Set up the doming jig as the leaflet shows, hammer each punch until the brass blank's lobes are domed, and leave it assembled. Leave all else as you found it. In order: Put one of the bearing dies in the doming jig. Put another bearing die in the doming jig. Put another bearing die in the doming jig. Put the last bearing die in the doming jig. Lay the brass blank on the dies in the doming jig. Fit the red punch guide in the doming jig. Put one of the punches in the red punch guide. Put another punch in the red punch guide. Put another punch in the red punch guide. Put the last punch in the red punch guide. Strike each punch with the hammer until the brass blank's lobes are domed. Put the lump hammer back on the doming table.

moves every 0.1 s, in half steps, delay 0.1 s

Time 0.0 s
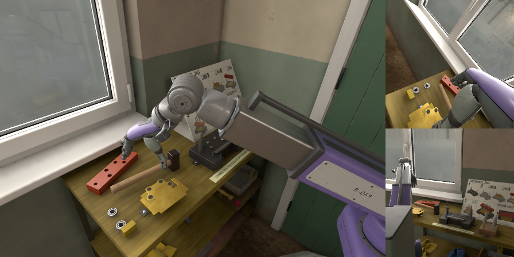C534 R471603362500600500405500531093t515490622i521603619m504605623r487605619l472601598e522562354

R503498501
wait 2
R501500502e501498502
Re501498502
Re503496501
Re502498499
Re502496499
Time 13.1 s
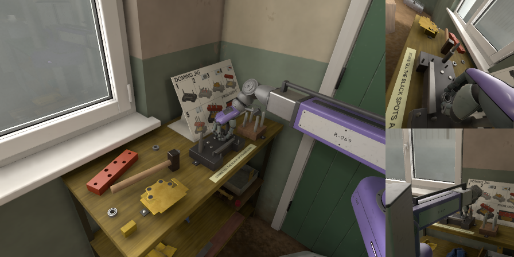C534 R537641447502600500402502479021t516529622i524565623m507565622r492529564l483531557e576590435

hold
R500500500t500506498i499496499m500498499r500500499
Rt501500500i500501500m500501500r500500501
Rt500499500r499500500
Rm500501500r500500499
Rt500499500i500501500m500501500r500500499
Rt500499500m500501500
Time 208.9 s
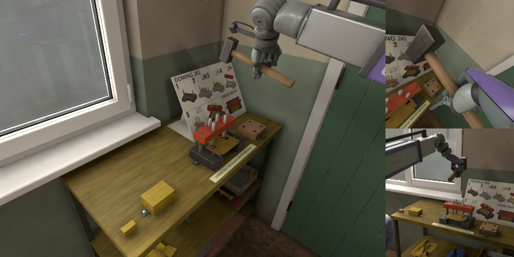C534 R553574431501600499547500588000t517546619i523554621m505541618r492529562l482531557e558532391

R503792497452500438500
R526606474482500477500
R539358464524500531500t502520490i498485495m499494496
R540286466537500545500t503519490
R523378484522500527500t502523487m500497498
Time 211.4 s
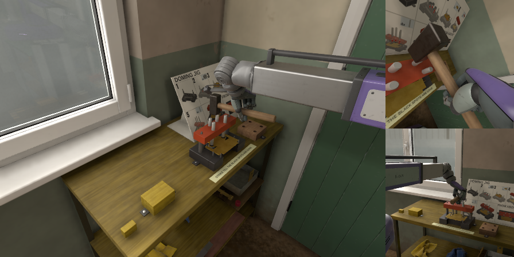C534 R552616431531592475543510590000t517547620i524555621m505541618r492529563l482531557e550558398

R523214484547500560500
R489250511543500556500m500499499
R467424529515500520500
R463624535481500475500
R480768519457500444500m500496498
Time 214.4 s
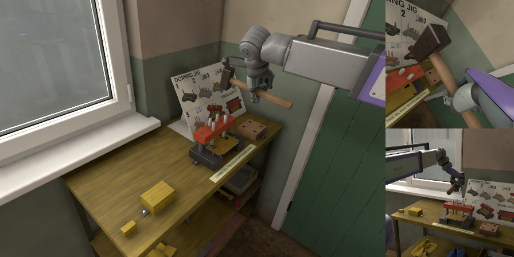C534 R556588427511599491542504591000t518546620i525553621m505538618r492529562l482531557e561538388

R493392514515504520500i495487495
R482334525522508527500
R474456531503506503500
R469642530476502469500
R482782514454500443500
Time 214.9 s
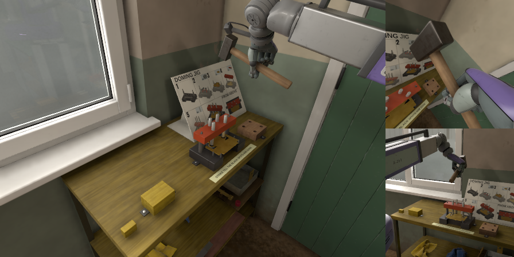C534 R552575433507600495545502589000t517547620i526552620m505539618r492529562l482531557e554533395

R509788490453500440500
R531574472489500485500
R540326466529500538500t502524487i494488495m499494496
R507216454545500561500i494487495m499493495
R446228449547500560500i494485494m499496497
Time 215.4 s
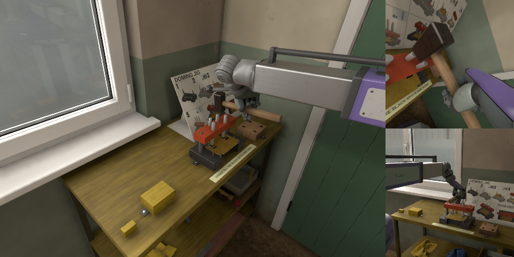C534 R556592428520597484546505589000t518548620i525554621m505538618r492528561l482531557e557535390

R420384471522500527500i495484493
R437588505487500484500i494485494
R470748517459500450500m499494496
R502812499449500435500t503523487
R525646477477500471500m499495497
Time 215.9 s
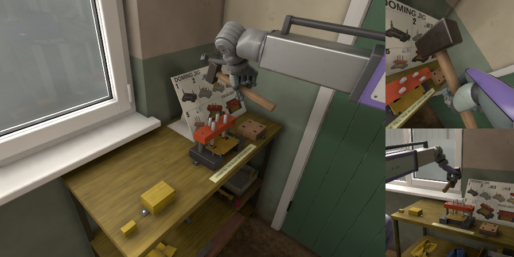C534 R543603425527594479546506588000t517548620i524554621m505538618r492528561l482531557e538559395

R536386467517500525500t504524487
R534232473544498557500m499494496
R506220500548500562500t503525486m500497498
R476330521530500540500
R462532533496500495500
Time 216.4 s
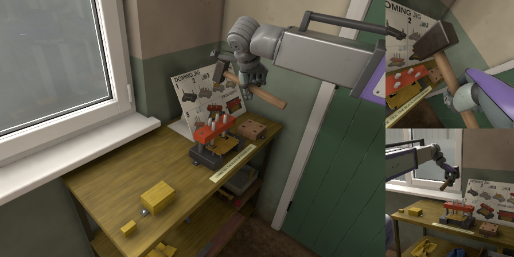C534 R547570421503600497545501589000t517547620i523554621m505538618r492528561l482531557e555522382

R468708527470500459500m499495497
R492808506451500436500
R519714483463500455500
R535468470505500507500
R537266469539500551500
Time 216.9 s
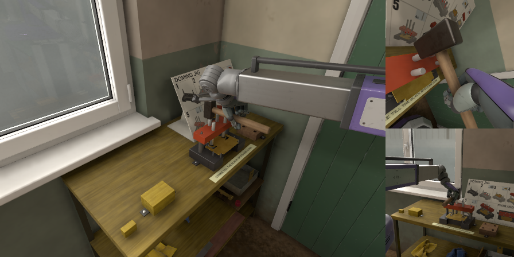C534 R545616423536589472547509588000t516548620i523554621m505538618r492529562l482531557e537563395

R515214489548500562500
R485278515539500551500
R466472532508500510500
R464660533476500469500
R482786514454500441500
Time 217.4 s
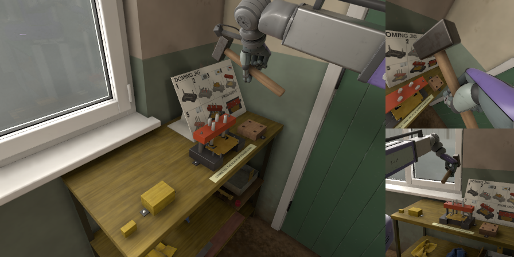C534 R544576424507600494545502589000t517547620i523554621m505538618r492529562l482531557e548534388

R511774489454500441500
R531552472491500489500
R538312467532500541500
R526212480548500562500
R494236507546500559500t502526485i497485494m500498498
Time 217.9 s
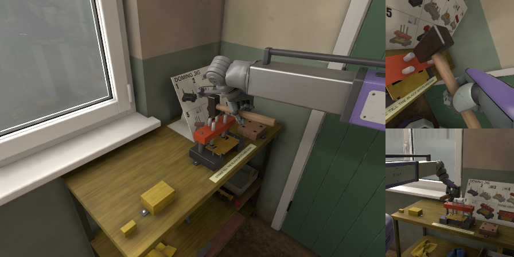C534 R548591420519597485546505589000t517547621i523554621m505537618r492528561l482531557e552534384

R469406528518500523500
R462610533483500479500
R476760521459500448500t503524486m499495496
R503808497449500437500
R527622476480500474500m499496497
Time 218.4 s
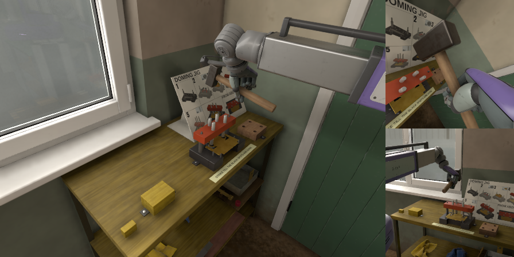C534 R543604424527594478546507588000t517547620i525553621m505538617r492529561l482531557e538560395

R538366467522500527500m500497498
R541280468537498547500t503523487m499495497
R523372482524500531500i495485493m500498499
R501468497507500510500i495486494
hold
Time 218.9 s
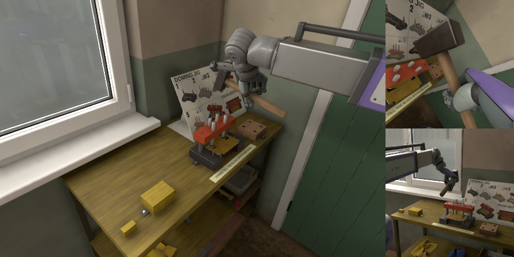C534 R550587418516598488545504589000t516548620i523555621m505538617r492529562l482531557e552538383

hold
R485392511506494508500i502481493
R468324522507488510500
R462450529492490490500
R465644530471496462500i495486495
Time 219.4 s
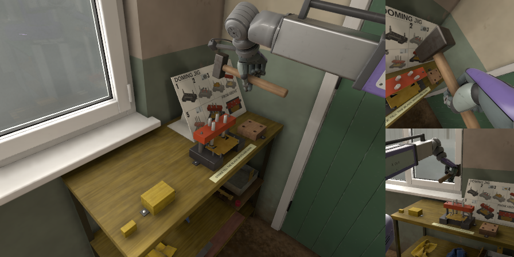C534 R545567422514598489540504591000t517546621i526552620m505537617r492529562l482531557e547523388

R484782513454500441500i494489496
R511792489453500440500
R531578472487500486500i497485494
R539330464526500537500
R527216478545500561500m499496497
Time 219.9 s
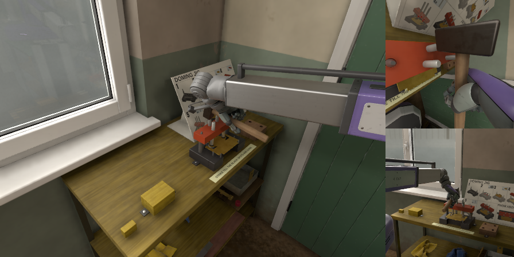C534 R546608421543584466543514589000t516548620i522555621m505538618r492528561l482531557e539549393

R496230506547500560500m500499500
R470386528522500527500
R463590535486500482500
R475750523460500447500m500498499
R501812497449500435500
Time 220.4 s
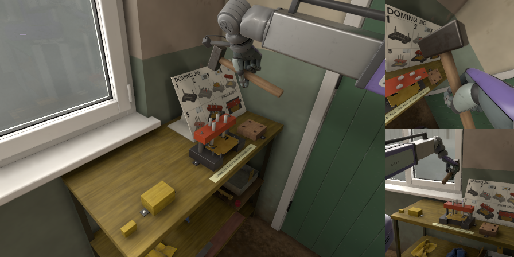C534 R542585424528593478541509591000t516547621i521555621m505538618r492528561l482531557e537544396

R524648475477500471500
R536390467519500525500m499498498
R534232473544500557500m499496497
R506218498548500562500m500498499
R477328523532500539500m501500500
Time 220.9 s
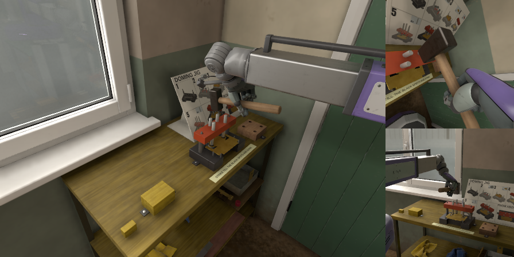C534 R548582419526594479541509591000t517546621i521555621m505537617r492529561l482531557e548527386

R463528535496500495500t502526485
R469708528467500458500m500499499
R492810506451500436500i499485494
R518718481465500454500m499499500
R534470468505500507500
